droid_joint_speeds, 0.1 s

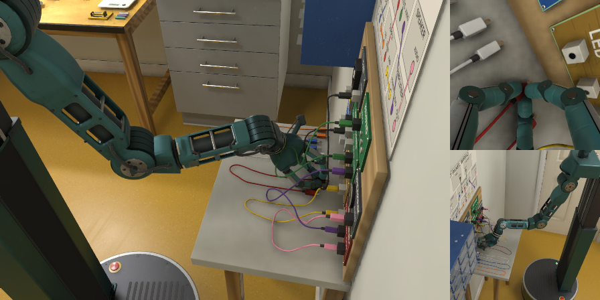R joints -11 16 82 26 -67 62, 619 108 18, 72 -12 -69, 19 -91 36, 7, tips 0 -13 151, 8 4 149, -12 7 152. Torso joints 703. Camera 447 -539 746, -6 72 -69, 100 3 -6

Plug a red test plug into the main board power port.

[-0.01, -0.02, 0.09, -0.02, -0.06, 0.04, 1.00, 0.000, 0.029, -0.011, -0.023, -0.015, -0.015, 0.030, -0.015, -0.019, -0.001]
